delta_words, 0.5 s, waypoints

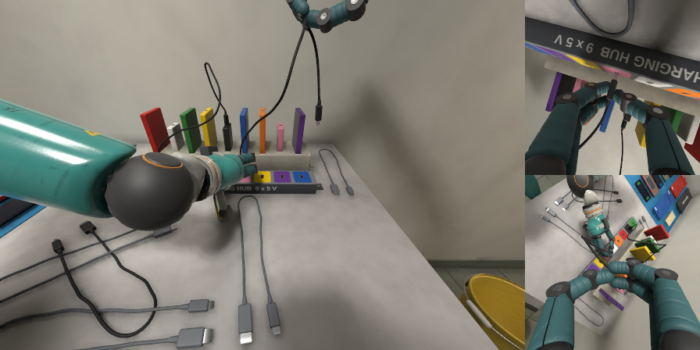R 55 -39 312, -57 82 0, -63 -44 65, 0, tips 0 -6 130, 12 3 130, -12 4 131. L -51 197 345, 23 38 90, -96 26 13, 0, tips 0 8 144, 12 -10 146, -12 -10 146. Base. Head 0 33. Camera 260, 0 54 84, 100 0 0

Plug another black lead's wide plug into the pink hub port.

R right 0 tipaway 0t500508495i500495496m500493496 L down 8 tipaway 1 close 1t500472482i500524487m500524487 E500500
